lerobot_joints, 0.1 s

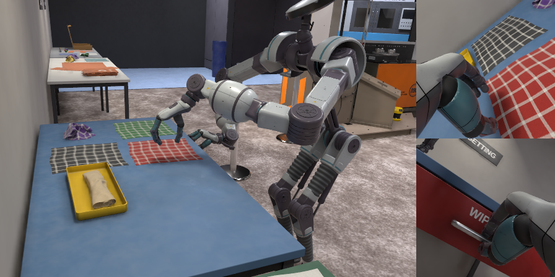R joints 65 63 -103 115 -68 -81 127, 580 -278 750, 84 -1 -54, 54 0 84, 0, tips 22 47 152, 29 67 154, 6 68 154. L joints 90 37 -67 102 39 -79 56, 810 94 945, 3 2 -100, -100 5 -3, 56, tips 21 -20 153, 30 -96 155, 6 -96 154. Torso joints 453. Base. Camera 1196 1431 1433, -37 -87 -33, -93 38 4
{"right_j1.pos": 64.8, "right_j2.pos": 62.6, "right_j3.pos": -102.7, "right_j4.pos": 114.9, "right_j5.pos": -68.0, "right_j6.pos": -80.6, "right_j7.pos": 127.4, "right_grip.pos": 0, "right_thumb_x.pos": 21.5, "right_thumb_y.pos": 46.9, "right_thumb_z.pos": 152.0, "right_index_x.pos": 28.7, "right_index_y.pos": 67.4, "right_index_z.pos": 153.5, "right_middle_x.pos": 5.9, "right_middle_y.pos": 67.9, "right_middle_z.pos": 154.1, "left_j1.pos": 90.1, "left_j2.pos": 37.2, "left_j3.pos": -66.7, "left_j4.pos": 102.3, "left_j5.pos": 39.0, "left_j6.pos": -79.3, "left_j7.pos": 55.8, "left_grip.pos": 47, "left_thumb_x.pos": 21.3, "left_thumb_y.pos": -20.2, "left_thumb_z.pos": 153.1, "left_index_x.pos": 29.7, "left_index_y.pos": -96.1, "left_index_z.pos": 154.5, "left_middle_x.pos": 5.8, "left_middle_y.pos": -96.3, "left_middle_z.pos": 154.3, "t1.pos": 453.0, "forward.pos": 0.0, "left.pos": 0.0, "turn_left.pos": 0.0}

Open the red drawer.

{"right_j1.pos": 65.4, "right_j2.pos": 63.2, "right_j3.pos": -104.3, "right_j4.pos": 116.2, "right_j5.pos": -68.4, "right_j6.pos": -81.9, "right_j7.pos": 127.2, "right_grip.pos": 0, "right_thumb_x.pos": 24.6, "right_thumb_y.pos": 73.9, "right_thumb_z.pos": 140.6, "right_index_x.pos": 28.8, "right_index_y.pos": 50.6, "right_index_z.pos": 146.2, "right_middle_x.pos": 6.5, "right_middle_y.pos": 58.6, "right_middle_z.pos": 149.4, "left_j1.pos": 90.3, "left_j2.pos": 37.3, "left_j3.pos": -66.6, "left_j4.pos": 102.6, "left_j5.pos": 39.0, "left_j6.pos": -79.5, "left_j7.pos": 55.9, "left_grip.pos": 47, "left_thumb_x.pos": 21.4, "left_thumb_y.pos": -20.0, "left_thumb_z.pos": 153.1, "left_index_x.pos": 29.8, "left_index_y.pos": -96.0, "left_index_z.pos": 154.5, "left_middle_x.pos": 5.8, "left_middle_y.pos": -95.7, "left_middle_z.pos": 154.2, "t1.pos": 452.2, "forward.pos": 0.2, "left.pos": 0.1, "turn_left.pos": 0.0}
